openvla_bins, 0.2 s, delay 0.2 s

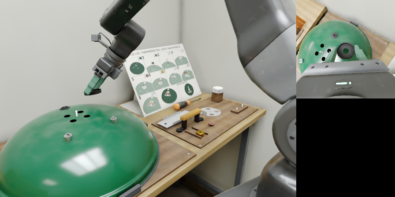R -189 -34 732, -61 74 30, 17 -25 95, 57. Camera 410, -2 -93 -36

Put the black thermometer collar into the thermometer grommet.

126 132 128 128 128 128 110
